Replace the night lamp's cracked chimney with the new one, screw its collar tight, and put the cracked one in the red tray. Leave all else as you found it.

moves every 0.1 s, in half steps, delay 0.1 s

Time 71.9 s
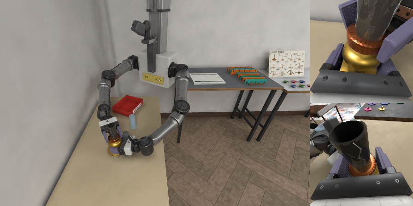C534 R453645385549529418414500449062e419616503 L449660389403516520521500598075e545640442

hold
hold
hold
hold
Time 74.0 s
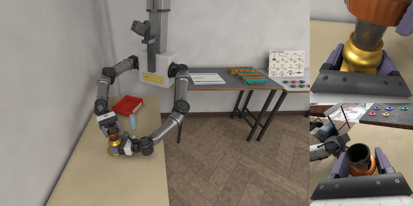C534 R453633385554529421417500444059e420609502 L449660389403516520521500598075e545640442

R493394499500502500500
R484408499500508500500 L502500499
R465444502500518500500 L512498496500500496500
R449480505500524500500 L526494494499500489500
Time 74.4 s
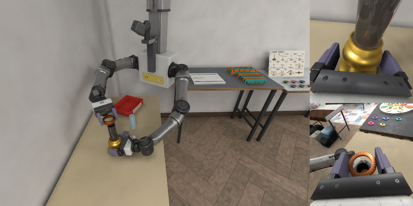C534 R450612385549529418414501449059e419593505 L450660389404517520521500598094e546640442

R445504505500526500500 L551482490496498479500
R448508504500526500500 L566466489494496470500
R452506502500524500500 L563442491494490465500
R456506502500522500500 L542424499494484465500
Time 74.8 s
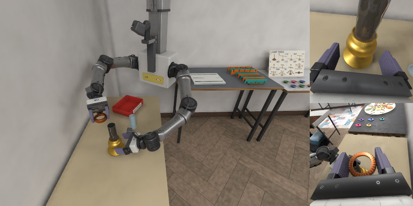C534 R440613386535529411407501463059e415589507 L460655387407532517518500598094e555633440

R455504504501522502500 L521412507495480467500
R455506504501520502500 L510408511497478468500
R462504504500518500500 L503412510499478467500e511386504
R465506502500518500500 L498420505499478467470e490386507
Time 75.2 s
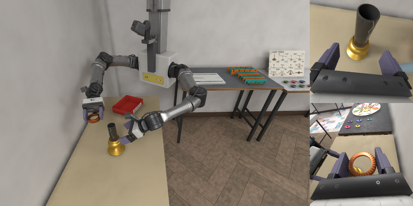C534 R431614387522530407403500477059e414585510 L464637389416554503504500600094e566614438

R468502503500516500500 L493432504502478468500e474398511
R470502502500514500500 L488442504502478468500e464414513
R472504503500514500500 L480454505504478467500
R475502504500512500500 L474464502505480466500
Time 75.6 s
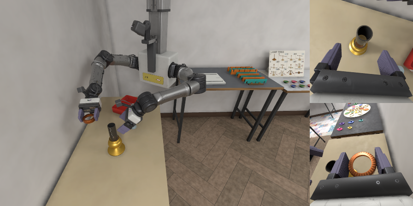C534 R425615387512529405401500488059e414582510 L463624390431572492488500599081e562593440

R479502504500510500500 L469476500505480466500
R483502502500508500500 L463486498505480466500
R491502500 L459498498506482468500
L461506497508484471500
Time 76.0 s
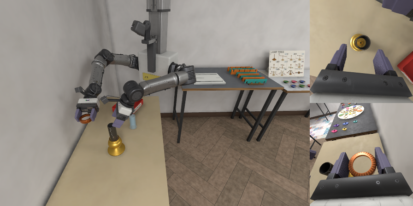C534 R421615388505529404400500495059e415580511 L455619389454588487472500596064e542581444

R500500500 L474508497504490482500
hold
L502500499500498500500
hold
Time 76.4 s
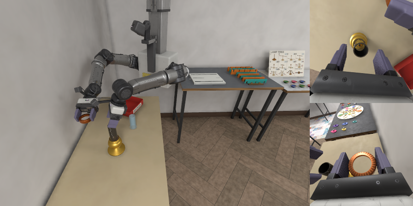C534 R421615388505529405400500495059e415580511 L452620389461591487468500595064e533582446

hold
hold
hold
L492524497500500500490
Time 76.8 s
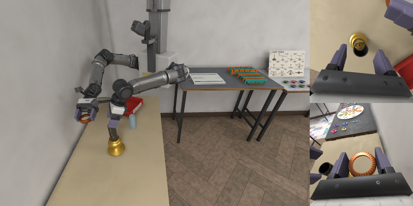C534 R420615388505529405400500495059e415580511 L451620389461591487468500595064e533582446

L487546496
L485558496
L487548497
L495540498
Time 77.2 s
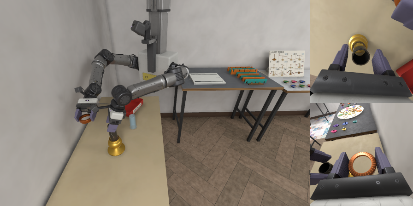C534 R420615388505529405400500495059e415580511 L449629388461591487468500595054e532586445

L497526499
L499514498
L499506498
hold
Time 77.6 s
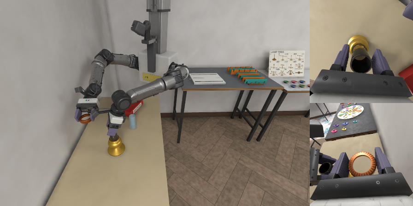C534 R421615388505529405400500495059e415580511 L448634388461591487468500595054e531589445

L500500500500500500480
hold
hold
hold
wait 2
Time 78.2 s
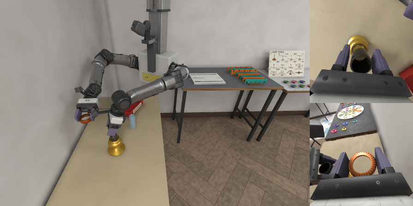C534 R421615388505529405400500495059e415580511 L448634388461591487468500595046e531589444

hold
hold
L500500500500500500494
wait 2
L500476500
L501450502
L499424516500498500500
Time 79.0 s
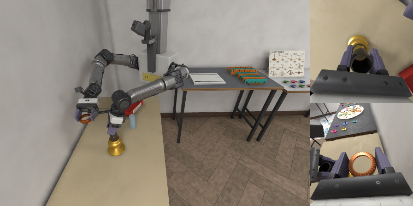C534 R421615388505529405400500495059e415580511 L449633388461591487468500595038e531588445

L497418535500496500500
L497432566500496500500e531432518
L498458590500496500500
L499480606500494500500
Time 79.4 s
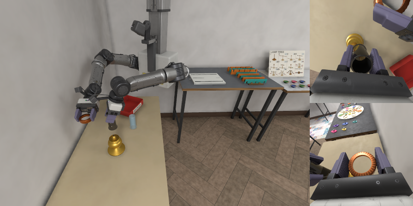C534 R420615388505529405400500495059e415580511 L448617398461591485465500594038e536574448

L498488608502494499500
L496494609502494499500
L496498609
L498502608500496500500
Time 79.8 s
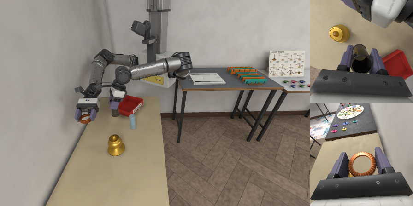C534 R421615388505529405400500495059e415580511 L447614417462591484462500592038e542566452

L498506608500494500500
L495508607502494499500e495452536
L495512607502496499500
L497518606502496499500
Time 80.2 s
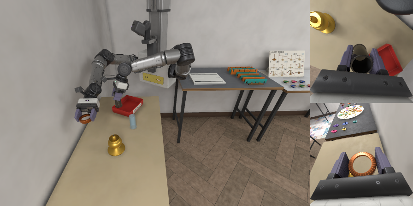C534 R421615388505529405400500495059e415580511 L447615439463591483458500591038e543557458

L498526604500496500500
L496538600500494500500
L497548593
L497562580500496500500
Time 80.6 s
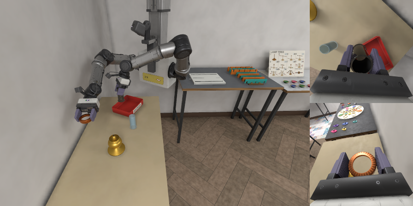C534 R421615388505529405400500495059e415580511 L446621461463591481455500589038e539549466

L499570561e445486534
L500566536502498499500e452494524
L500554518e463504512
L500532504
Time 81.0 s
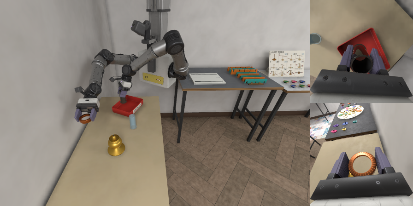C534 R421615388505529405400500495059e415580511 L445634474464591481453500588038e529546472

hold
hold
L500498500
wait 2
L500524500e487512496
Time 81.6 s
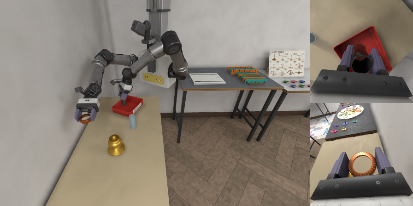C534 R421615388505529405400500495059e415580511 L445638475464591481453500588038e526547473

L500548500e479532477
L500560500e479546463
L497550499e487548460
L499540498e490542467
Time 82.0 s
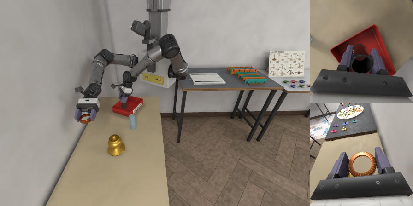C534 R421615388505529405400500495059e415580511 L445646475464591481453500588038e523552469

L500530500e494534474
L500522500e496526479
L500516500500500500520e498524483
L499510498e499514489
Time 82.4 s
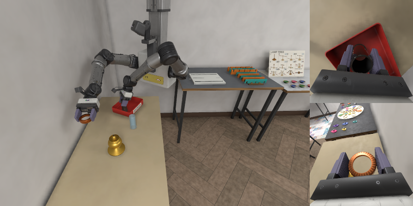C534 R421615388505529405400500495059e415580511 L445653475464591481453500588038e522560462

Le500506496
hold
hold
hold
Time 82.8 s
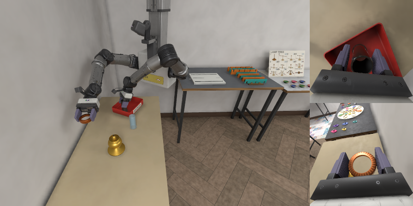C534 R421615388505529405400500495059e415580511 L445654474464591481453500588055e522561461

hold
hold
L500468500
L500434500
L501406497
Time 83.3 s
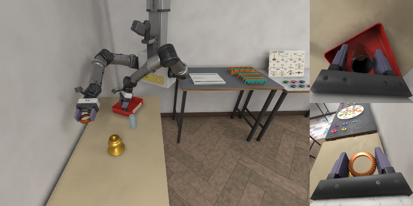C534 R421615388505529405400500495059e415580511 L445652474464591481453500588058e523560462

L504402491
L513402476
L523414457501500497500e567480496
L537438435
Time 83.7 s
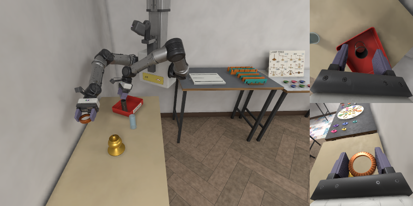C534 R420615388505529405400500495059e415580511 L447631471464591481453500588058e537552463

L547464420502498495500
L554488411502498495500
L553504409502500495500
L551520410503500496500
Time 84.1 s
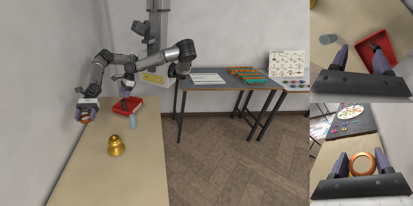C534 R421615388505529405400500495059e415580511 L455624457467593482452500588058e548555459

L549534415503498496500
L543552425503498496500e532538475
L535564440500500496500
L524564459
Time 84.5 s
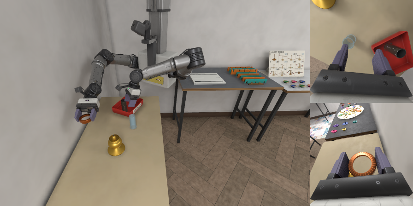C534 R421615388505529405400500495059e415580511 L465630440469594484452499588058e558563452

L514552475e508536480
L507530487
hold
L500500500
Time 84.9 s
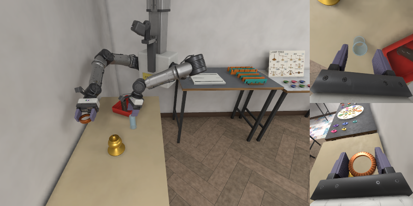C534 R421615388505529405400500495059e415580511 L469641434471594484452500588058e559570448

hold
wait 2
L494524496502498499496
L489546492e480534483
L489556492e484550477
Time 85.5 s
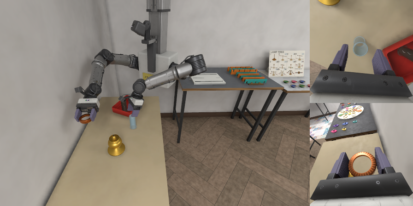C534 R421615388505529405400500495059e415580511 L469644433471594484452500587058e558573447

L493548495e493542481
L496540497
L496528497
L499514498
